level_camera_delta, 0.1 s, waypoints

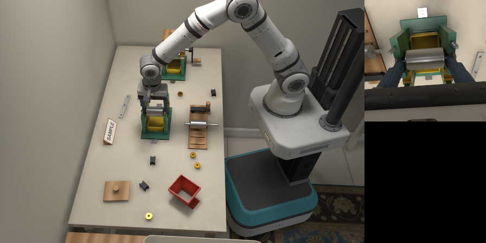R -117 1017 903, 1 100 0, -100 0 6, 78. Base. Camera 1142, 0 77 63, 100 1 0

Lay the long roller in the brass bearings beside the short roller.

R501497500499500499500 B500500500
